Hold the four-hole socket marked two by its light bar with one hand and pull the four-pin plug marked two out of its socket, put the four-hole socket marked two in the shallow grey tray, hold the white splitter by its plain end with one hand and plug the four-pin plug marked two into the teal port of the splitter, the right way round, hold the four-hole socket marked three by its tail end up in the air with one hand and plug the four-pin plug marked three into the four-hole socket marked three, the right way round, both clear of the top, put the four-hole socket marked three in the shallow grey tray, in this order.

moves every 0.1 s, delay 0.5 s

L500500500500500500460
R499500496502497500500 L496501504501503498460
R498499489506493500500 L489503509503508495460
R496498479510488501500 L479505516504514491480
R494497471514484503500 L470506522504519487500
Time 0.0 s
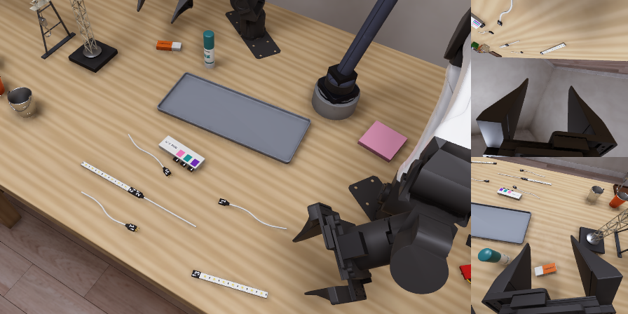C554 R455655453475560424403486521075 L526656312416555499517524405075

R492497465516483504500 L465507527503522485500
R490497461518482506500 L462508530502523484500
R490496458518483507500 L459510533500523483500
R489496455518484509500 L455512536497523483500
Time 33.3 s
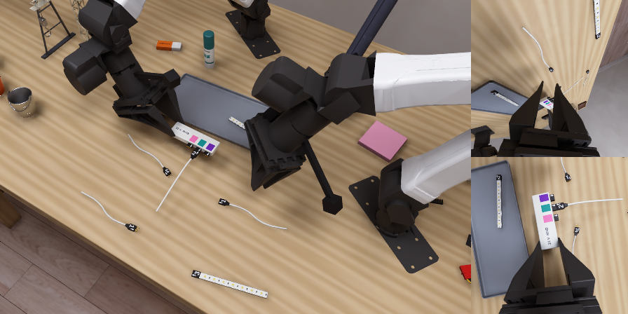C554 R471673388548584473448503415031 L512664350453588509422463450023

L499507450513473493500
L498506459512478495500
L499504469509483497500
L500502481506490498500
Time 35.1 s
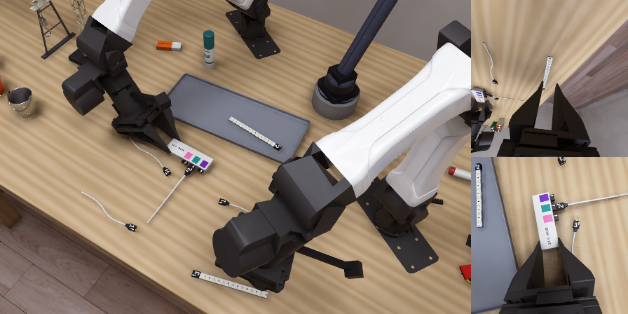C554 R470683387549583473445505416031 L512669311465593508473498404023

hold
R500505500500501499513
hold
hold
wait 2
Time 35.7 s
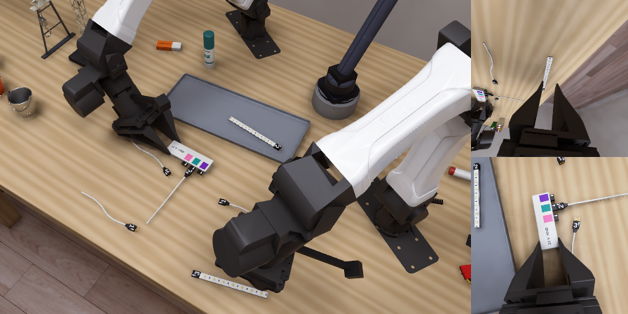C554 R470683386550582472445505416031 L512669311465593508473498404023

hold
R500486500500500500500 L499514502
R499469497501502501500 L499526503501500500500
R497461485502510504500 L501533502
R493465473504520507500 L503529502500501499500
R491483466504527507500 L501519502
R490502466504528506500
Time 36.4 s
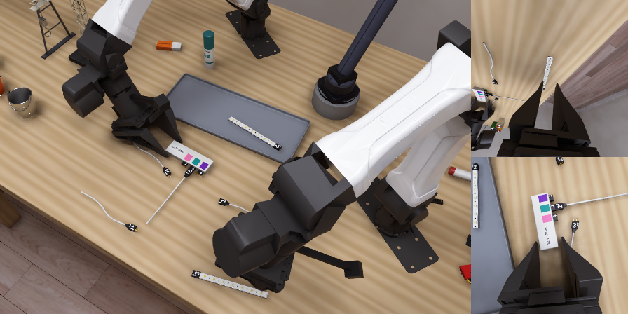C554 R469683386550582471445504417044 L512669311465593508473498404023

R494521479504520503500
R498530492504511500500
R500524499
hold
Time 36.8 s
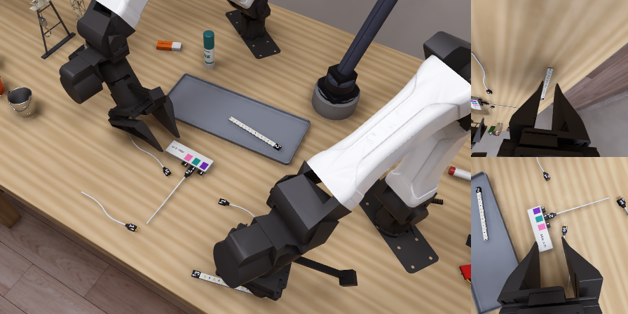C554 R469674381542585468433505426044 L512678311465593508472498404023

R501507500
hold
hold
hold
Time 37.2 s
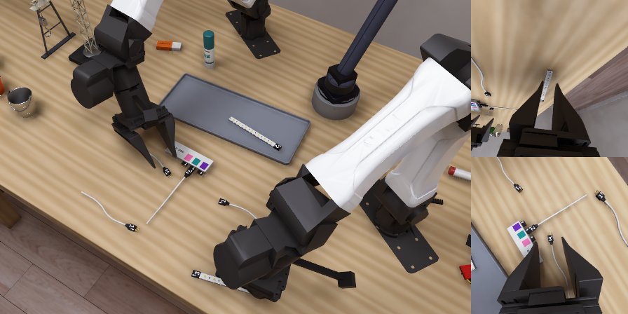C554 R466679374532587463418505443044 L512679311465593508472498404023

hold
R502507500501500500479 L503506499
R503510499 L504509498500500498500
R503514498501500501500 L504512499
R502516498 L502513499
R502514498 L502512499
R501511499 L501510499
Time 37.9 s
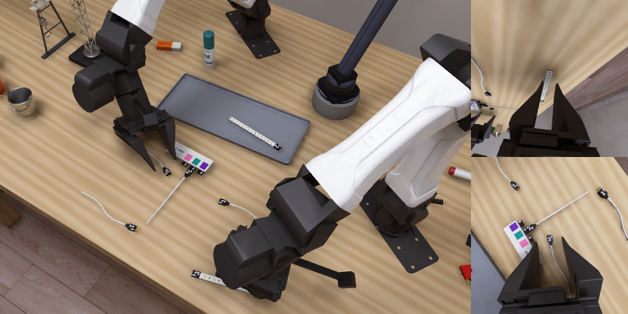C554 R467681374531587463418505443044 L512679311465593508472498404023

R501508500 L501507499
hold
hold
R501508500501500500477 L501504499500500499477
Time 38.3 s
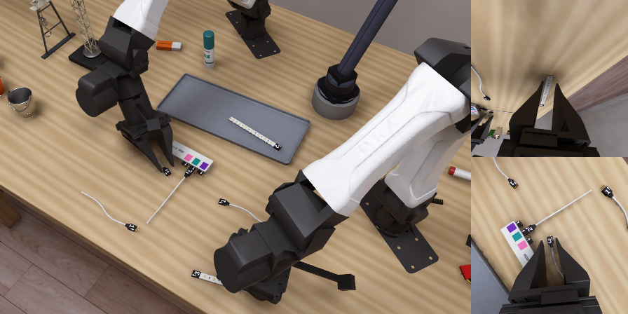C554 R467684373531588463418505442023 L513682311466594508472498404023

hold
hold
hold
hold
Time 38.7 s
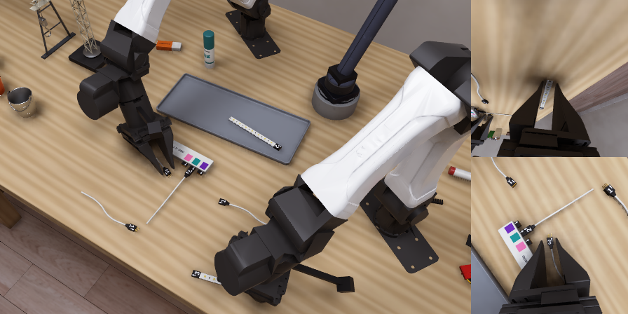C554 R467685373531588463418505442023 L513684311466594508472498404023

hold
R500492498500500501500 L499489498
R500477497498498502500 L498474500498501501500
R502464492495495505500 L499464509494504502500
R505458485491491508500 L500463519489508503500
R507461477487487511500 L499470529485513506500
R509470473486485513500 L497477532483515508500
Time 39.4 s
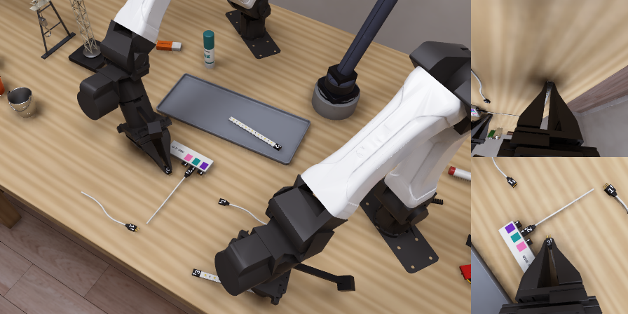C554 R468685373531588463418505442010 L513684312466594509472500404010

R513484471486484513500 L499486534483516509500
R517493469488484513500 L500491533484516509500
R519497469490487512500 L501493527488513509500
R520498470492490509500 L500494519491509507500
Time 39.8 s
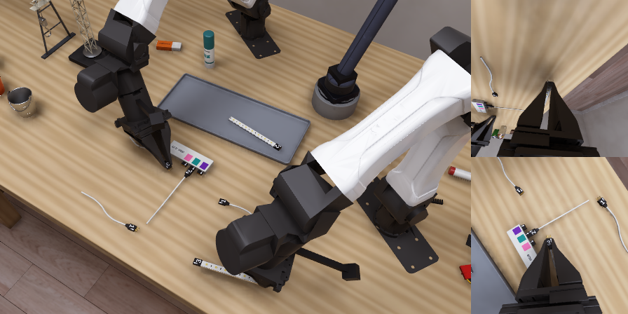C554 R469677371530587461421500438010 L514675315466594506468495405010

R518499477495494506500 L499496511495505505500
R514500482
R509501489 L500500501499501501500
hold
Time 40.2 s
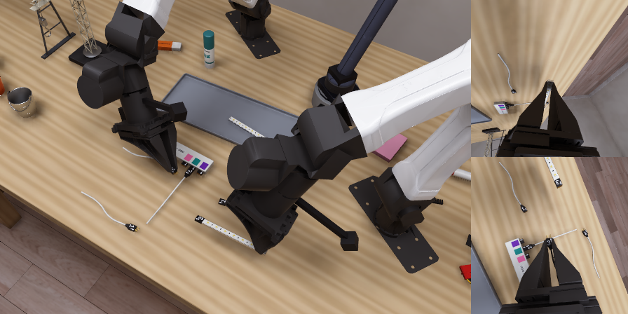C554 R473670362526584452435479427010 L512669326457590495453472416010

hold
hold
hold
hold
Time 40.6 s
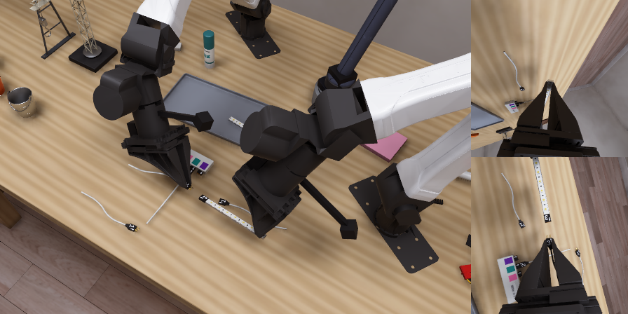C554 R479669354524582448444468424010 L512667331451587492448463423010

hold
R502499496498500501500
R504496494497500502500
R505496494497500502500
R505496496498500502500
R505496496
R504497496
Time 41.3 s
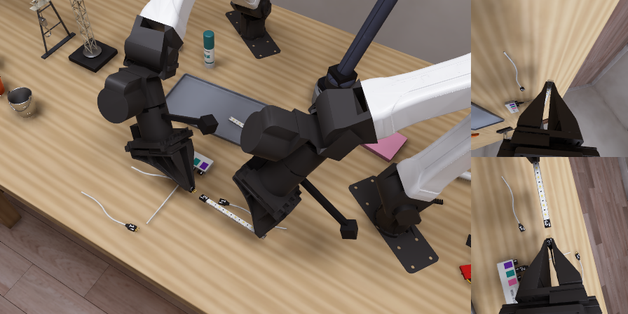C554 R481669353524582448444468423010 L512667331451587492448463423010

R503497497
hold
R502496498
hold
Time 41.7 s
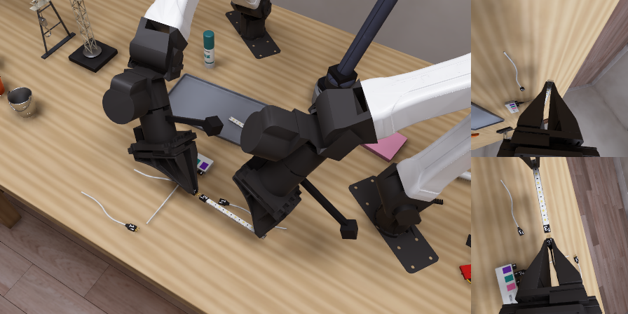C554 R482668351522581446445465424010 L512667331451587492448463423010

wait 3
R507495497498499500500 L496498501500500502500
R512494496498498499500 L493496502500501504500
R516494495498497499500 L488493502501501506500
R520493494497496498500 L483489504502502508500
R528491493496493497500 L474484507503503512500
R538489491495490495500 L463477512504505518500
R552484489492486493500 L451469518507508524500
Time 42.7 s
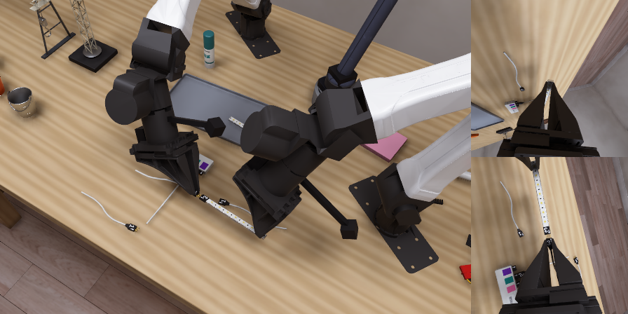C554 R483668350522581446445465425010 L512667331451587492448463423010

R565479486488483491500 L440459525509511530500
R576474485486480489500 L431450532511514535500
R585470484486477487500 L424442537513516539500
R584470484489476485500 L424441538513516540500
R583470483492477483500 L424441537
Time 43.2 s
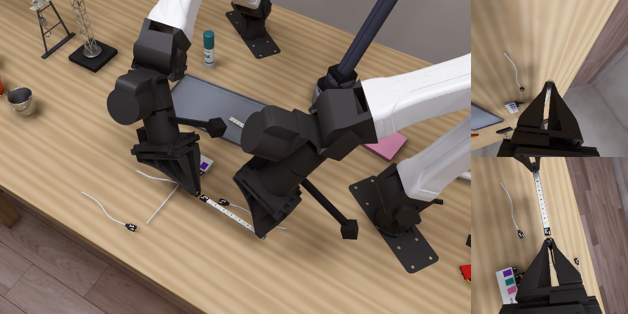C554 R484668350523581446445465424010 L512667332451587492448463423010

R582470483492477482500 L424441537
R579471483491479483500 L426444536513515538500
R565475484489482488500 L437454531512513532500
R548480485488487493500 L449467524509511524500
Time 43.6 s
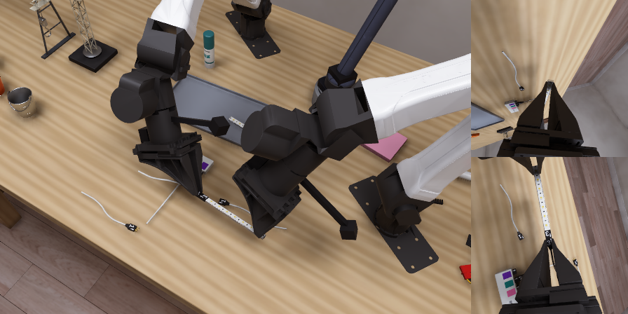C554 R485668350523579443446462425010 L511666332449586493447462424010

R534486488490491496500 L464477516507507517500
R520492492494495498500 L479487509504504510500
R506496496498499500500 L493496502502501504500
R494498500500502502500 L505503496499498498500
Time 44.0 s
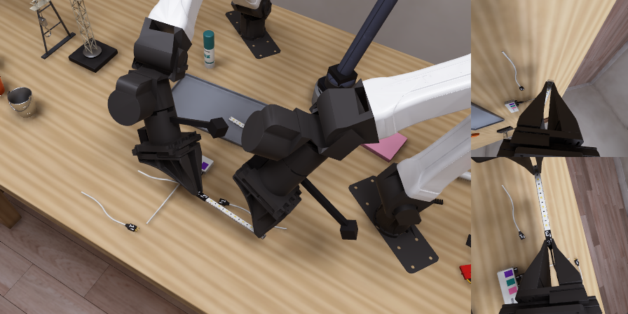C554 R486668350524581447445466423010 L511666332449586493448462424010

R489500502500503502500 L510506494498498495500
R489500503501503502500 L512506495498498494500
R495498501500501502500 L508504497499499496500
R500496500499500501500 L503503500500500498500
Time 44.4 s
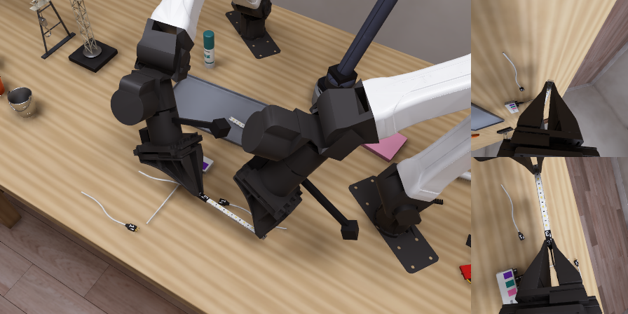C554 R485668350522581445445464424010 L512667331450586492447463424010

R499497500 L502502500500500499500
R498497500
hold
L502502499
hold
hold
R499496499499500501520
hold
R498496500
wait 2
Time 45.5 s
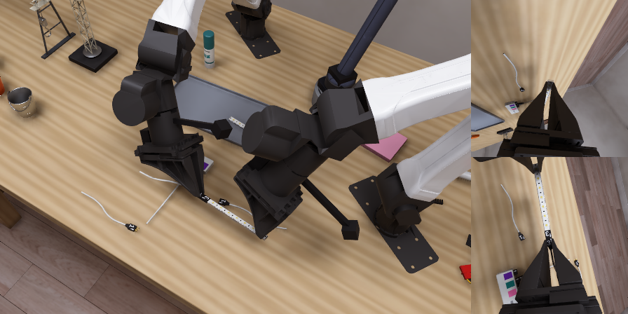C554 R484669350521581445445463425010 L512667331451587491448463424010

hold
R504487504500500500500
R506477512500501500500 L503502501
R495472526501503498500 L505502512503500500500
R484475538501505496500 L509501525506501501500
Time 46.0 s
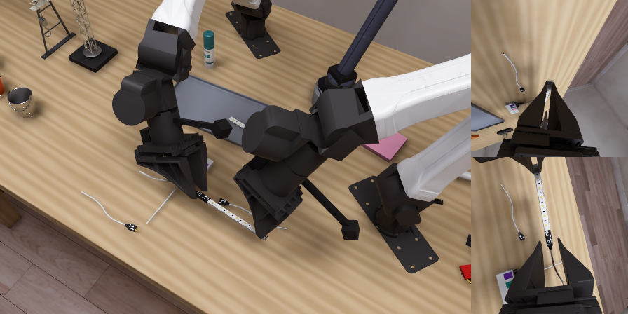C554 R484668350521581445445463425030 L512667331451587491448463424010

R473484546502508495500 L513500542510502502500
R467491549502510494500 L516500553512503502500
R466494548502510494500 L517500559513503500500
R466493547501510494500 L517501561513504498500
R466493547500511494500 L518504562513504494500
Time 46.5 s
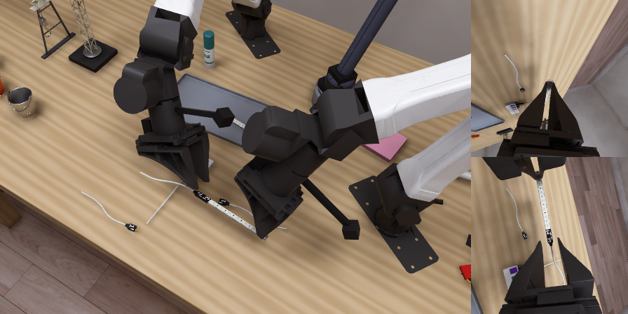C554 R485663353520581445444464425030 L513667332452587492447463423010

R465493547499511494500 L520506563511504490500
R468495544499511494500 L520507563509503488500
R472495539499511495500 L519506562507503487500
R478497532499509496500 L520505562506501486500
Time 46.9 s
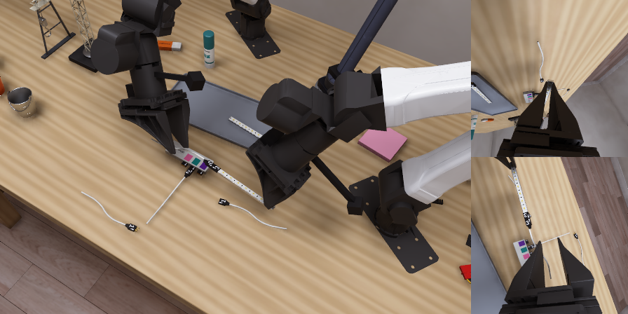C554 R473659368519581445434469431030 L517667348449586504446472421010

R484498525499507497500 L521506561504500486500
R491499516 L519510555503498488500
L516516545502498490500
L512521528
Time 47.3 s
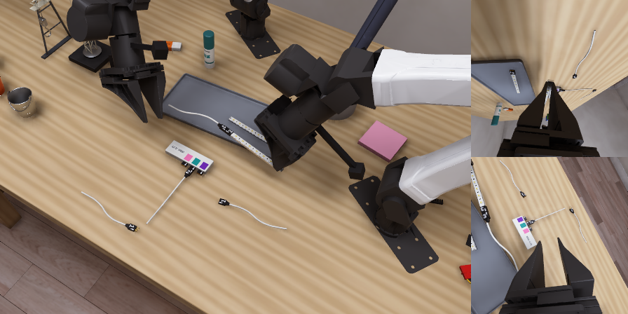C554 R461657384517580442424474441030 L522669370458589518441488420010

L507522514500499496500
L504516506
hold
hold
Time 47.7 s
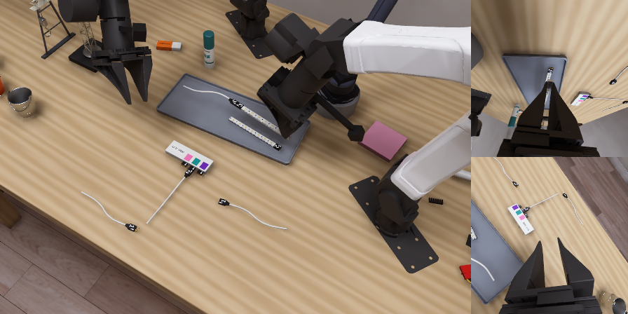C554 R454657392515579440418476449030 L528671390472593524440503420010

hold
L500505500
L499509501499500500500
L500512502
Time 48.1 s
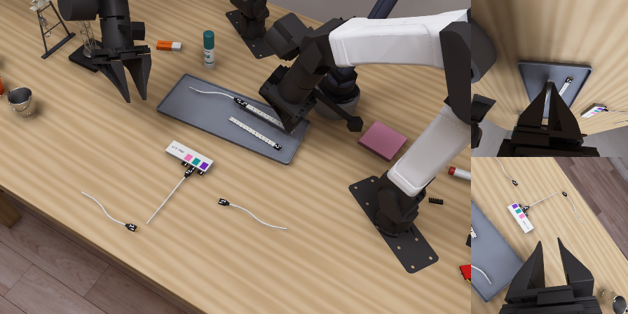C554 R453657393514579440417477449030 L531678397477594524442506419010

L500512502
L501511501
L501509501
hold
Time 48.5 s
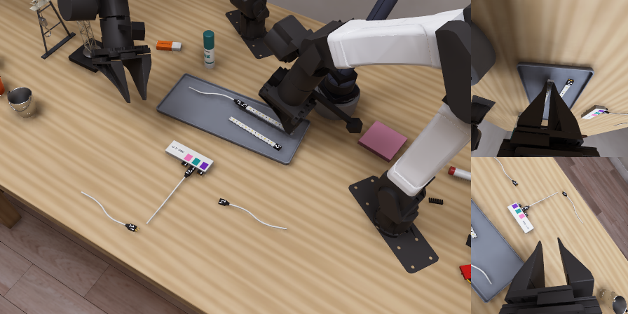C554 R453657393514579440417477449030 L531679397477594524442507419010

hold
L500505500500500500510
hold
hold
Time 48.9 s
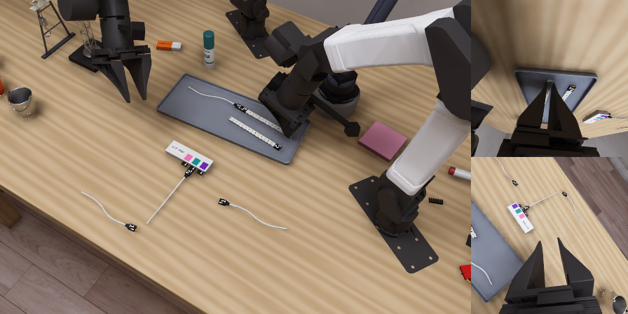C554 R453657393514579440417477449030 L531683398477594524442506419010

hold
L500489499
L498471498500500501500
L495454494501499500500
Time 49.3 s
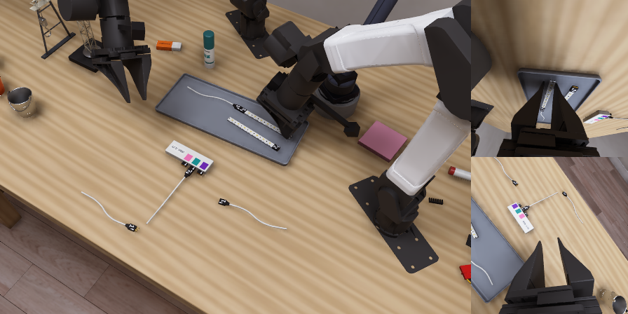C554 R453657393514579440417477449030 L531683398476594525442507419020

L490446488503497501500
L482452477505493500500
L478464470507490499500
L480477471506490498500
L484484477505492499500
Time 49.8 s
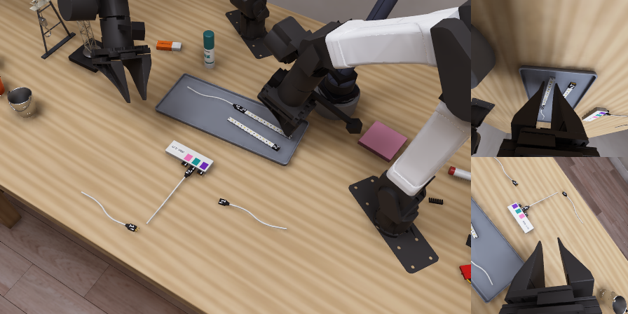C554 R453657393514579440417477449030 L531678397477594524442506419020

L491490487
L495494494
hold
hold
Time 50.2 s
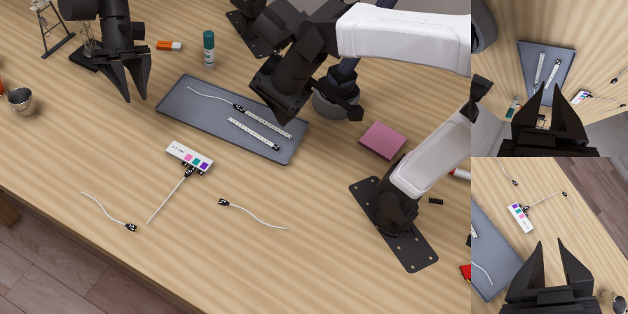C554 R453657393514579440417477449030 L525663390475593527449511415020

hold
hold
hold
hold
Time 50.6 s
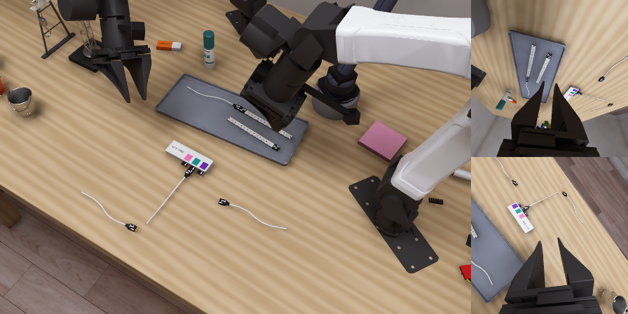C554 R453657393514579440417477449030 L522661385475592528453514413020

hold
hold
hold
hold
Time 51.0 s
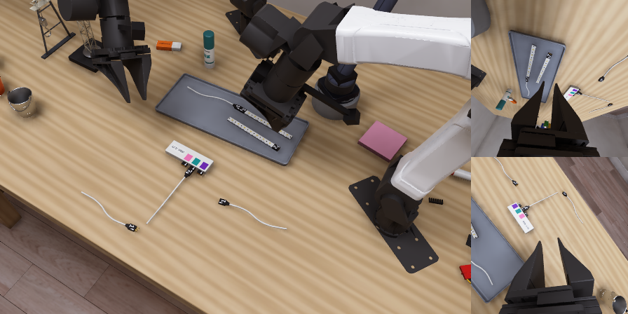C554 R453657393514579440417477449030 L522661385474592528454514413020

hold
hold
hold
hold
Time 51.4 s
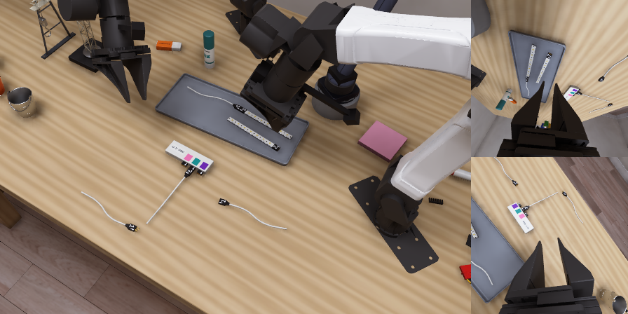C554 R453657393514579440417477449030 L522661385474592528454514413020

done
